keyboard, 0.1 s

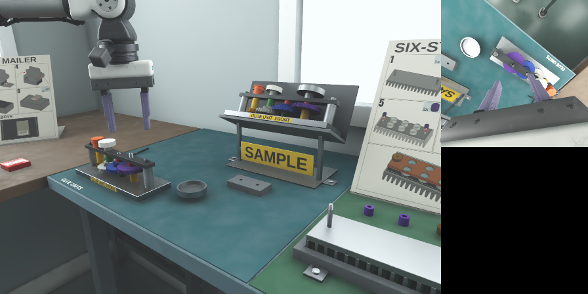R -186 142 616, 0 100 1, -99 0 -13, 56. Base. Camera 269, -1 30 95, 100 4 0

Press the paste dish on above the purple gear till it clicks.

> d21 f4 s12 z14
